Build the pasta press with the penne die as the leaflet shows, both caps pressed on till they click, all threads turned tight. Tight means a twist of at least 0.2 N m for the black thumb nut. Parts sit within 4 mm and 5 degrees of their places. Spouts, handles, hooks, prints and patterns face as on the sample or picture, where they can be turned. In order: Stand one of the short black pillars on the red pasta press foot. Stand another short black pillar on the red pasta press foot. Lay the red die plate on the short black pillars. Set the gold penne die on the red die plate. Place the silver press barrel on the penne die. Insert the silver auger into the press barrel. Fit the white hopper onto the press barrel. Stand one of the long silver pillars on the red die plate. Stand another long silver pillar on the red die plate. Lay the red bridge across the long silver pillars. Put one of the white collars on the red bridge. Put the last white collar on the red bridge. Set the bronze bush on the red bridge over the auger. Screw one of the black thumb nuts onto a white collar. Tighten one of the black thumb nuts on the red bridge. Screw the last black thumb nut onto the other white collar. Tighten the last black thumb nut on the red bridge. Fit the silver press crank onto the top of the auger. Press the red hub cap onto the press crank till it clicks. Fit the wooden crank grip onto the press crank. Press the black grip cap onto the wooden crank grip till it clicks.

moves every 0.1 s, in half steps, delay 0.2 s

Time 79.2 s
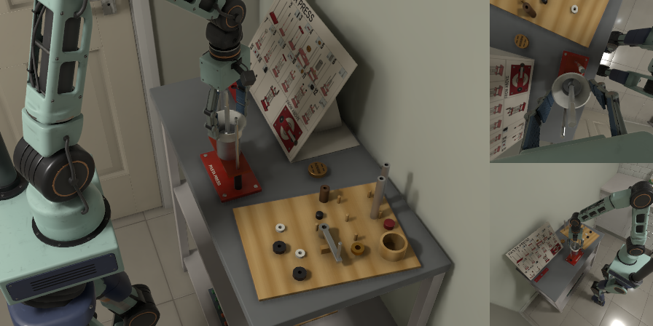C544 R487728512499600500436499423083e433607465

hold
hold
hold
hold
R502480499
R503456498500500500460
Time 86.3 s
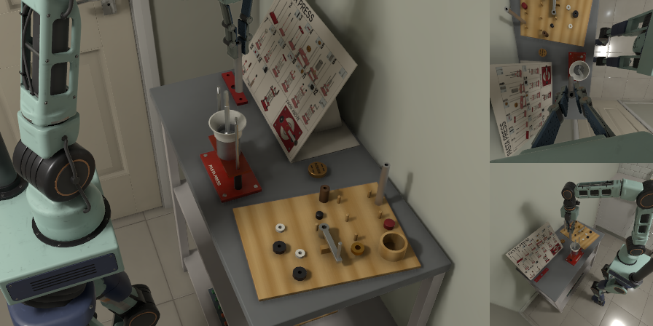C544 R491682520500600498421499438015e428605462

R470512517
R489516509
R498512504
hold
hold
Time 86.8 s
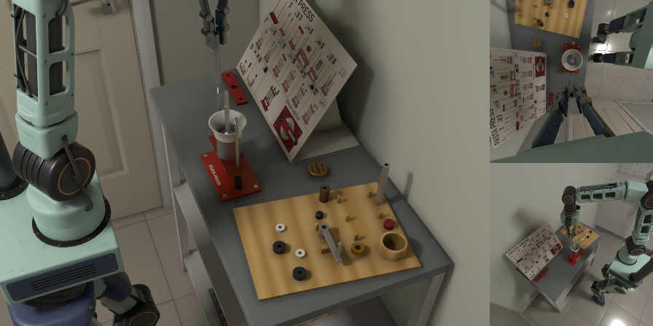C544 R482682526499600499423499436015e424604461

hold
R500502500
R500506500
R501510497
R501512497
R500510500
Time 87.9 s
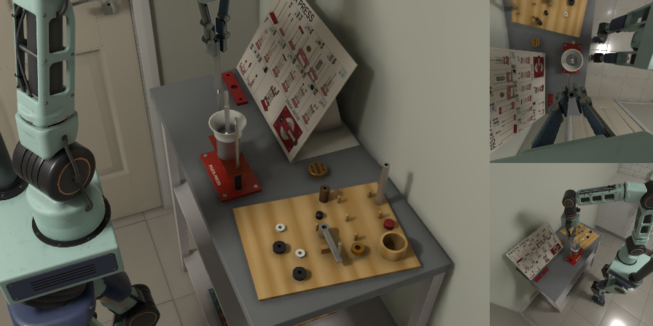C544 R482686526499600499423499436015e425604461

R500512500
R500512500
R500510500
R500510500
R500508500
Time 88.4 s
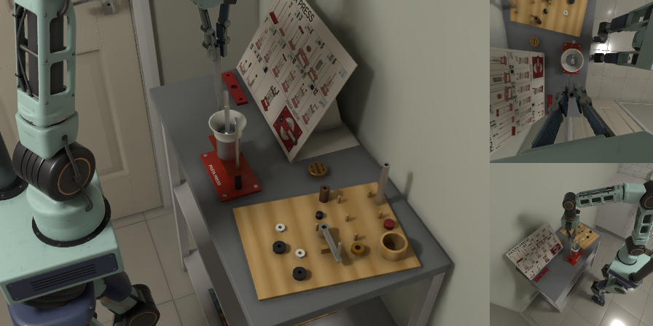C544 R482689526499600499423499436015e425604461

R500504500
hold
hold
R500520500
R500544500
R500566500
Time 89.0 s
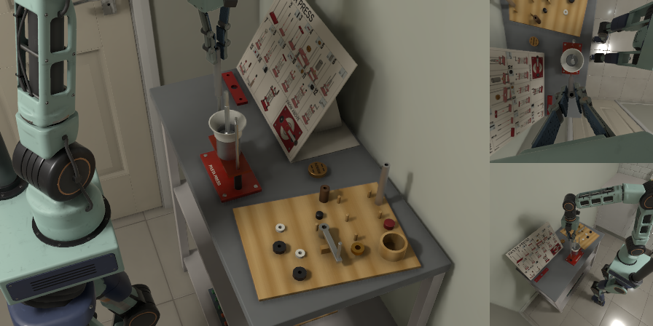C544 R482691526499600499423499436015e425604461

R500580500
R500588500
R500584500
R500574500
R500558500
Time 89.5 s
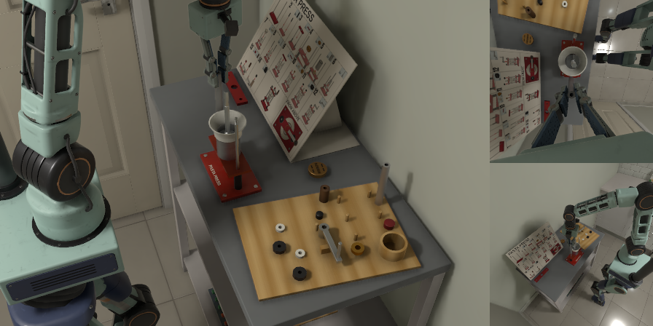C544 R482709526499600499423498436015e428606465

R500538500
R500522500500500500510
R500510500
hold
R500500500
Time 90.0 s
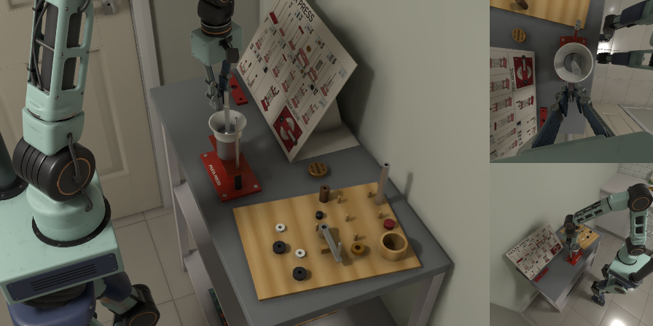C544 R482723526499600499423498436015e432608470

hold
hold
R500478500
R500454500
R500426500
R505406497500500500508
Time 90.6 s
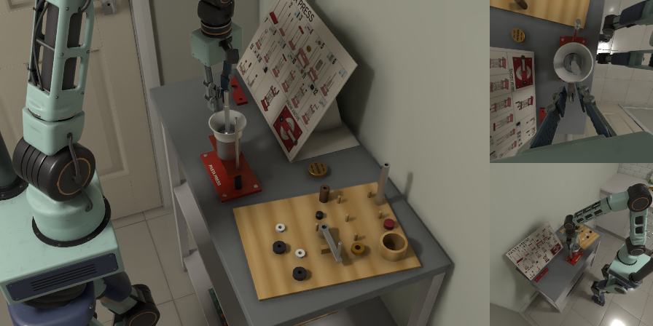C544 R482722526499600499423498436025e432608470

R521400488
R542414480
R571450470
R592488461
R600516456
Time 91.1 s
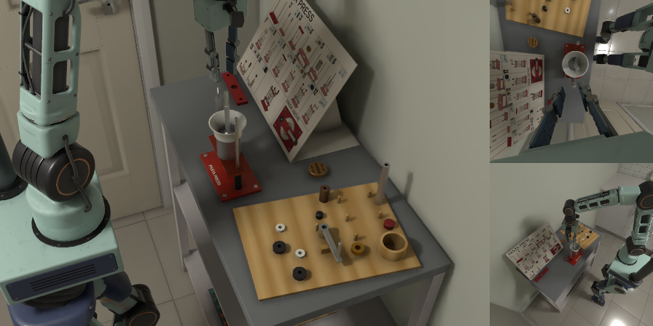C544 R486698524499600499423499436033e428605463

R598528457
R595534459
R597536458
R596536456501500497500
R597536455
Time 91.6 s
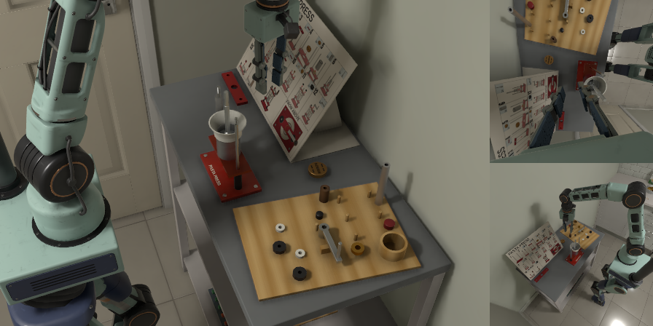C544 R512701512498600499423498436033e441610468

R595536459
R595536459
R597536458
R595536459
R595536459
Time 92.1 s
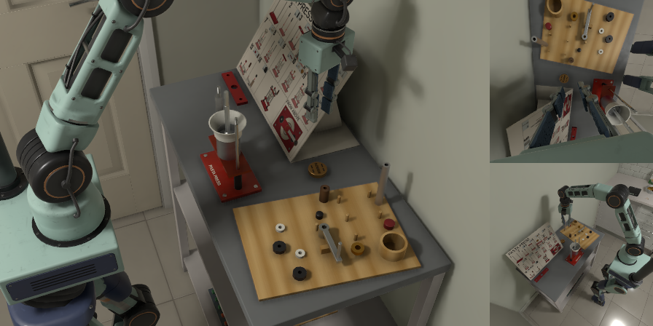C544 R538711500499600499423498436033e459620471

R595536459501498497500
R585536461
R573534466501500497500
R553528479
R533524488
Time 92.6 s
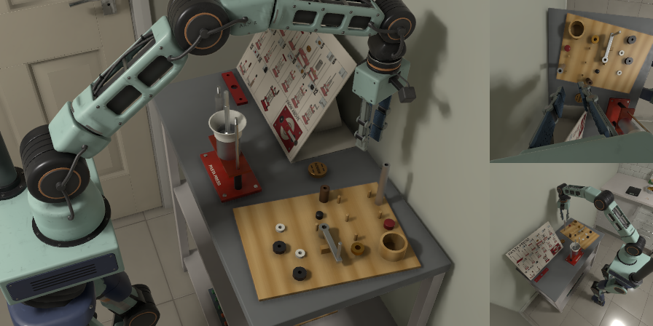C544 R564721488499600500424499435033e479638470

R516516495
R505510497
R502504499
hold
hold
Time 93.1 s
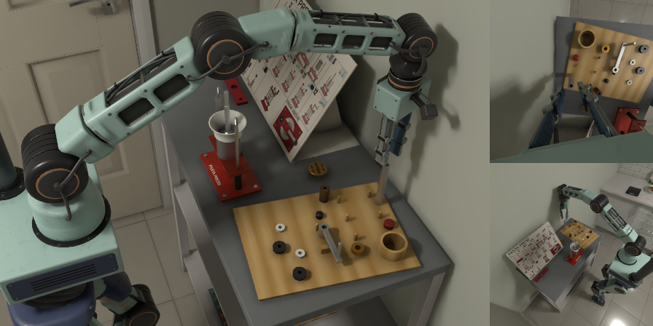C544 R572727485499600500424499435033e486647468

hold
R500516500
R500534500
R499544503
R499544503
R500538500
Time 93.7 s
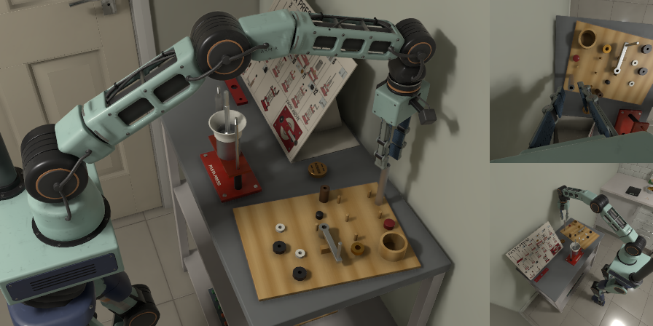C544 R572731485500600500424500435033e487648469

R501528497
R500514500
R500504500
hold
R500500500500500500474
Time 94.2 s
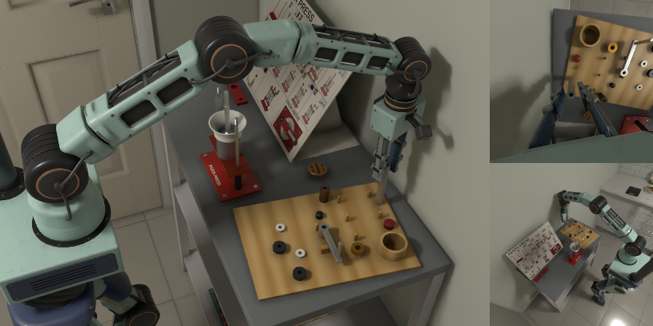C544 R572739485500600500424500435033e488650469

R500500500
hold
hold
hold
hold
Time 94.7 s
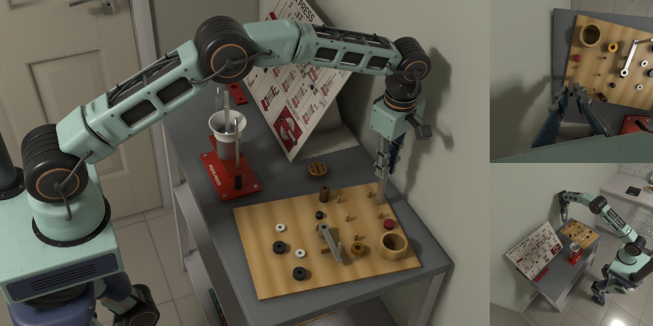C544 R572739485500600500424500435015e488650469

hold
hold
R500480500
R498456501
R491428501
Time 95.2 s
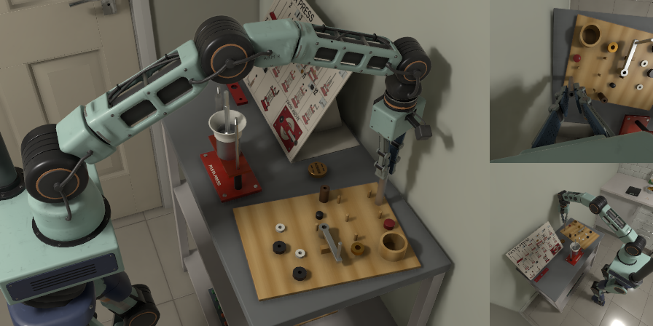C544 R572739485500600500424500435014e488650469

R476414504
R449416507
R427428512
R412438515
R407442516
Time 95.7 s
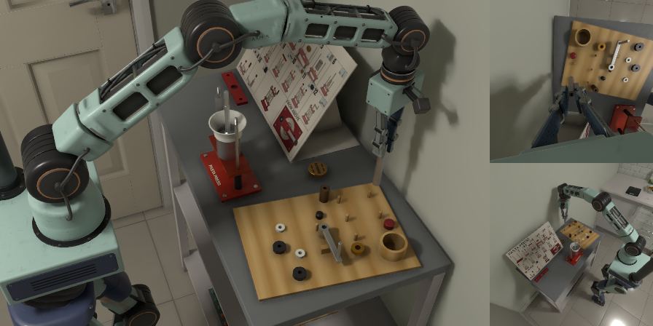C544 R567722486500600500424500435014e481639469

R409446514
R409446514
R409446514
R407444516
R410446516
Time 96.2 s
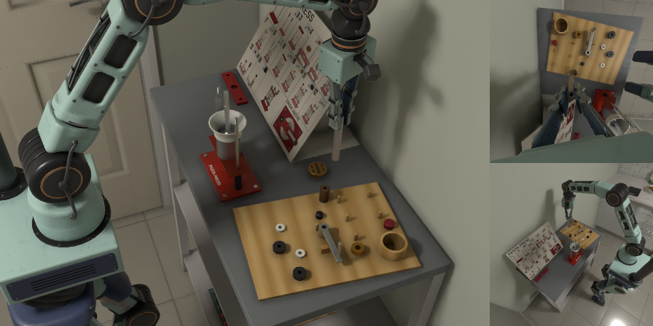C544 R542706490501600500424501435014e458618467

R410446516
R410446516
R407444516
R407446516
R412448515
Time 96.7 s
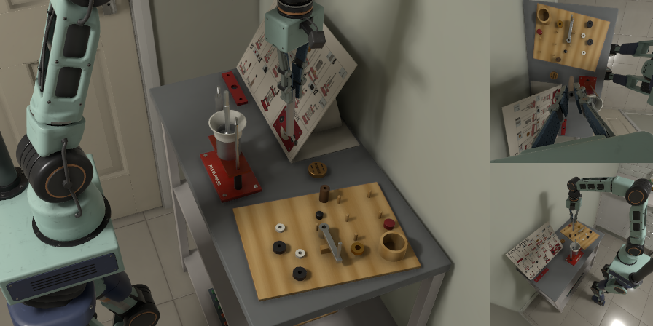C544 R517691494501600500424500435014e437607460

R416454514
R429468513
R458496509
R483520504
R497522502
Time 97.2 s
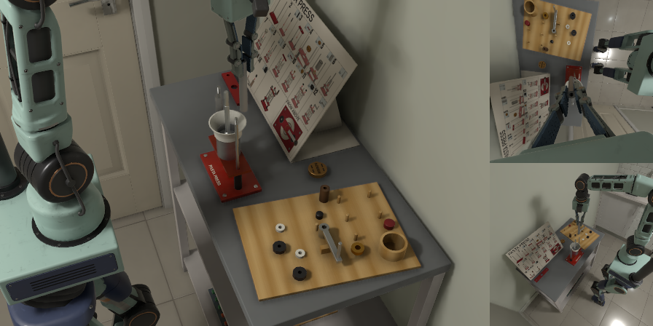C544 R494678498501600500424500435014e420602451

R500512500
hold
hold
hold
R501502502
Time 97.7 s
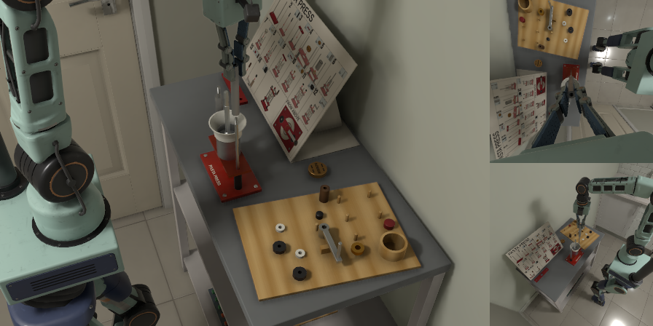C544 R492682499500600500424500435014e419602450

R500508500
R500510500
R500510500
R500510500
R500512500
R500512500
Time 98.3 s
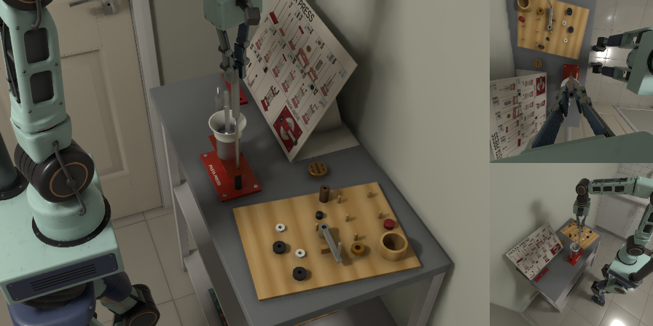C544 R492684499500600500424500435014e419602450

R500512500
R500510500
R500510500
R500512500
R500512500
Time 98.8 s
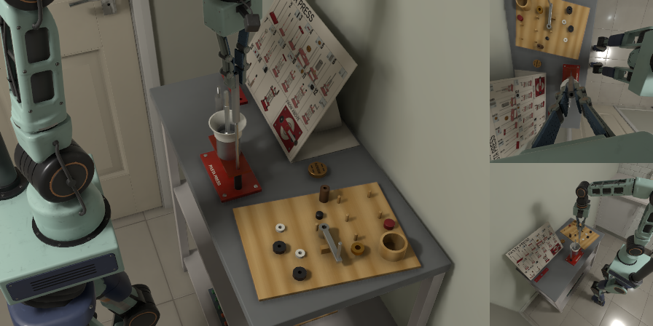C544 R492687499500600500424500435014e420602450

R500510500
R500510500
R500510500
hold
hold
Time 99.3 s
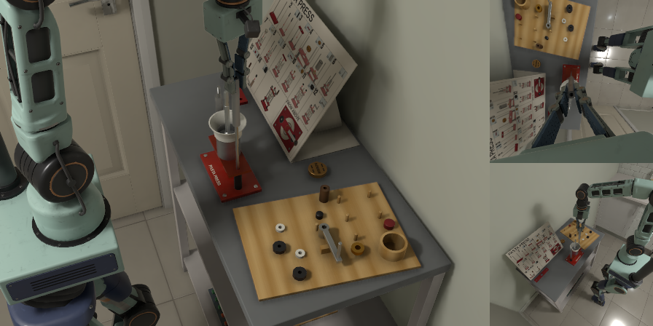C544 R492690499500600500424500435014e420602451

hold
R500520500
R500542500
R500566500
R500580500
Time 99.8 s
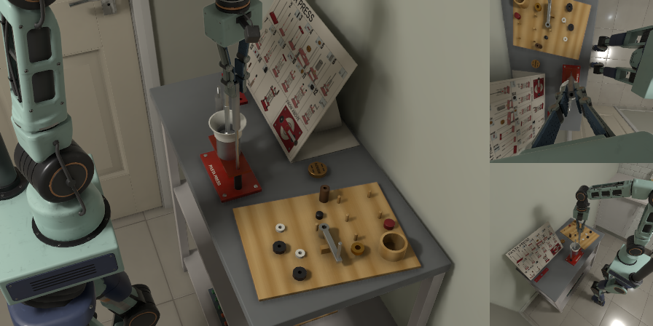C544 R492694499500600500424500435014e421603451

R498586501
R498586501
R500572500
R500558500
R499538498
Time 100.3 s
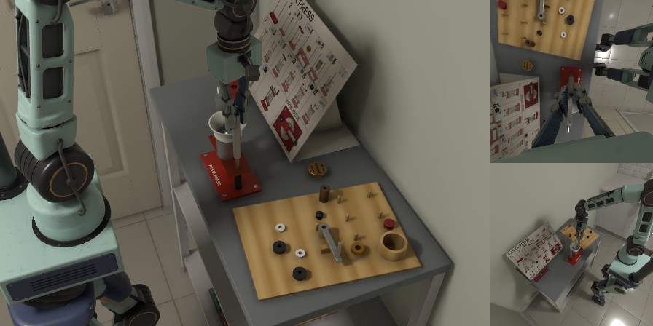C544 R492716499500600499424499435014e426604456

R499522498500500500511
R500510500
hold
hold
hold
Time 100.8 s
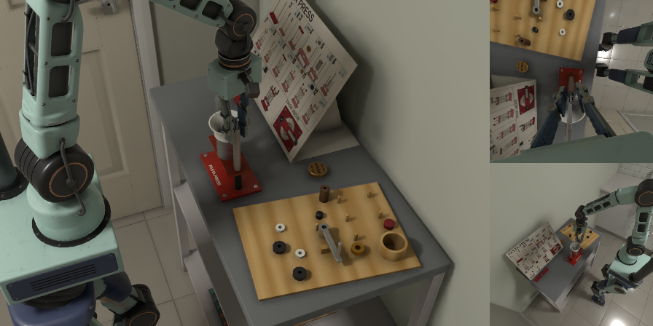C544 R492723499500600500424499436026e430605459

hold
R500480500
R500458500
R500432500
R499414506500500500514
R498408523500502500500
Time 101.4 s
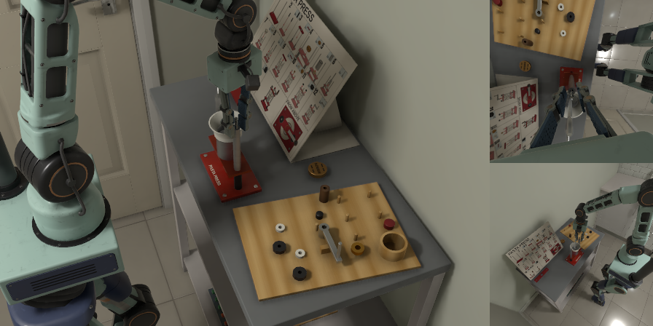C544 R492717499500600500424499436025e428604457

R497418547500506500500
R498444573498508501500
R497470593498510501500
R496496603500512500500
R496516603501512502500
